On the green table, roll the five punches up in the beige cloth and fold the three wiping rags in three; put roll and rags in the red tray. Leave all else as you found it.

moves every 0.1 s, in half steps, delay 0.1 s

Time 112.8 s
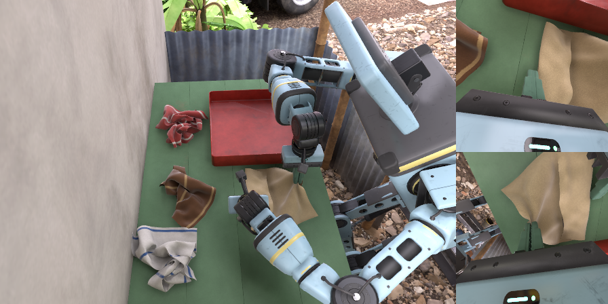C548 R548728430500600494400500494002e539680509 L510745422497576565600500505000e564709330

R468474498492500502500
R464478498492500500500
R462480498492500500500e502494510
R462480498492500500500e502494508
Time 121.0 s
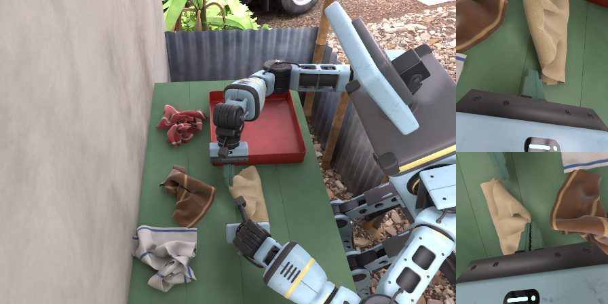C548 R498735429502592461400500495002e539695514 L509742393497579561600500505000e576705317

R500518498494500500500 L505472480488500499507e500470494
R502520498494500500500 L510462493486500499512
R504520500492500500500 L516454499484500499500
R504520500492500500500 L522448501482500499511
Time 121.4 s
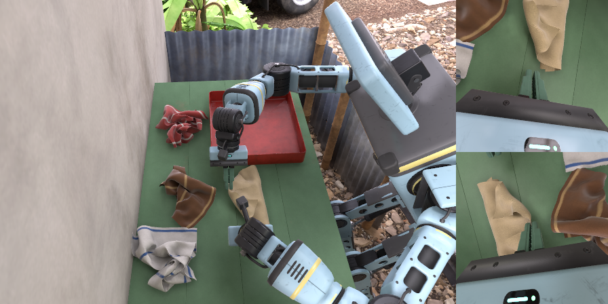C548 R499739428502590457400500495002e539699517 L511735389497585553600500506012e575699317

R502520498494500500500 L522452503484500499500
R502516498496500500500 L520462507486500499506
R502512500 L517474519488500499500
R502508500 L514484535490500500505
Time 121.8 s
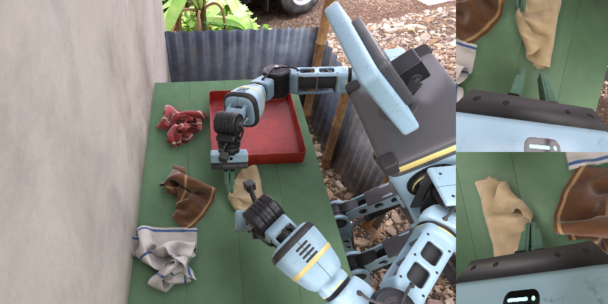C548 R499743428503588453400500495002e540702518 L516725390497591542600500506026e573693318

R502506500 L512492551490500498500
R502506500 L509492563492502500504e462482540
L509494563494502500500e466480538
R500502500 L507496552496500500500
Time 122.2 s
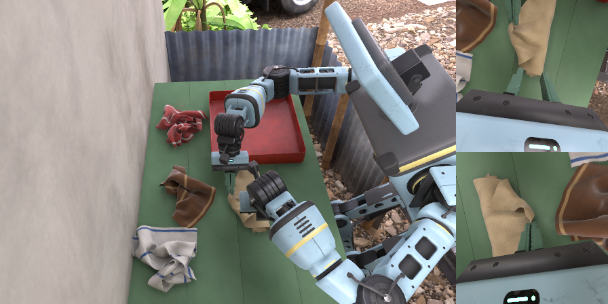C548 R500744428503588453400500495002e540702518 L518723402498593536600500505035e566690325

R500502500 L505498530
hold
L498500500500500500500
hold
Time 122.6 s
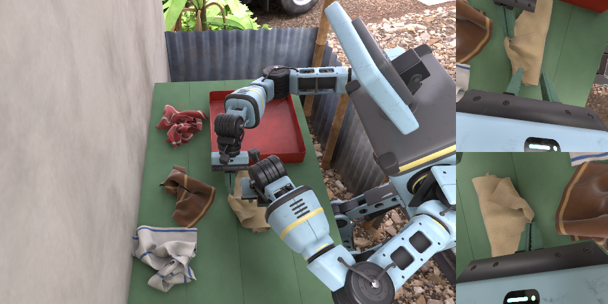C548 R500744428502588453400500495002e540703518 L519722407498594535600500505035e564689328

R500498500 L500500498
R502490500 L498498494502500500500
R502480500 L496496490504500500497
R502470500502500500500 L493496486506500500500
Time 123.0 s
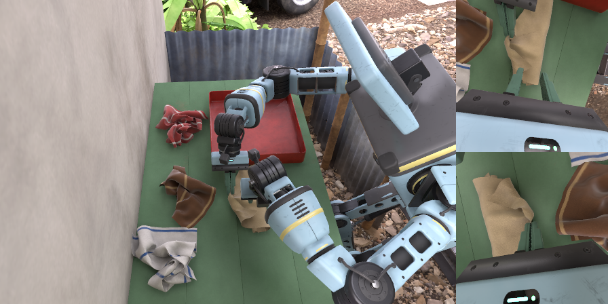C548 R500743428502588453400500495002e540702518 L518722406498594535600500505035e565689327

R502466500504500500500 L491496482506500500500
R502466500504500500500 L493496482506500500500
R502464500504500500500 L493496484508500500495
R508466500506500500500 L493496486508500500500
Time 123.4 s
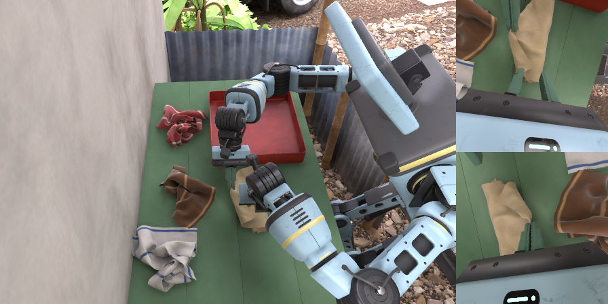C548 R500736429502589455400500495002e539697517 L517721403498592540600500505027e567691324

R514466499506500500500 L493496486506500500496
R522468499508498500500 L493496486506500500500
R526468501508498500500 L493496486506500500497
R530472501506500500500 L493496490506500500500
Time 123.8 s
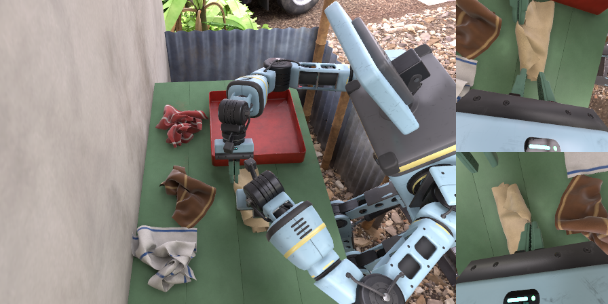C548 R504728428502592460400500494002e539691516 L515720399498590545600500505020e569692322

R532474502504500500500e502476508 L494498494506500500496
R536478500 L494498496504500500500
R540482500 L494498498504500500497
R544484500 L494500500504500500500
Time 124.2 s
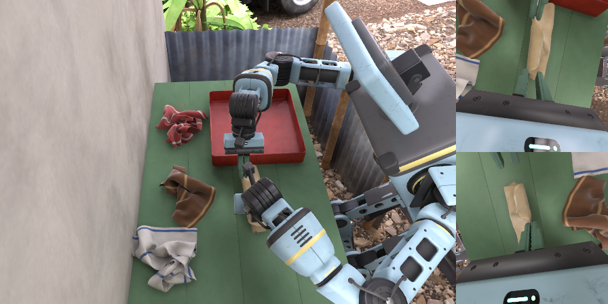C548 R511723429502593462400499494002e540688519 L514720398497588548600500505013e570693321

R546484500 L496502500504500500497
R548490500 L498500500
R548494502 L498500500
R548500502500500498500 L498502504
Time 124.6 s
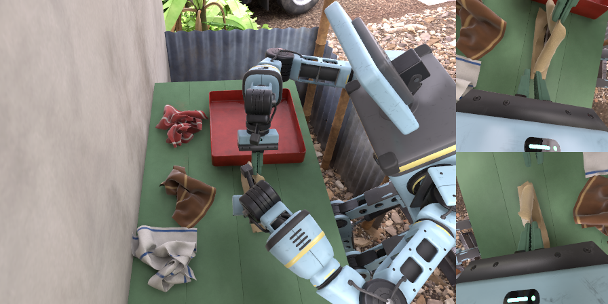C548 R521720429501592462400499494002e540687522 L513720398497587550600500505010e570693321

R548506500 L500504506500500500490
R548512500 L500506510
R548516502 L499508512
R544518504 L499510514
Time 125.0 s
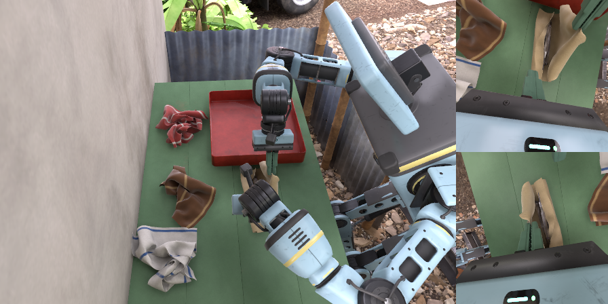C548 R532721429502592462400500494002e541688524 L513721400497587550600500505000e569694322

R540518502 L501510516
R536518500 L499512516
R534520502 L499512516
R530522501 L499514518
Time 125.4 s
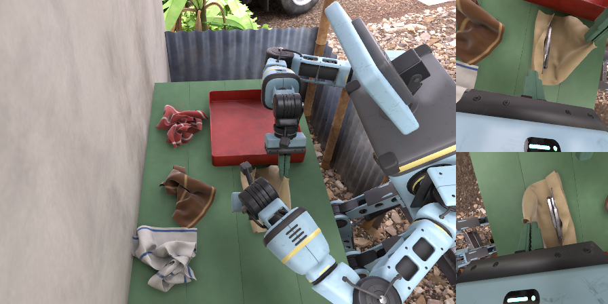C548 R541725429502592462400500494002e541690526 L513723403497587550600500505000e567695324

R526522501e502502506 L499516520
R526522501 L499518520
R522520501 L499516518
R520520501 L499514514
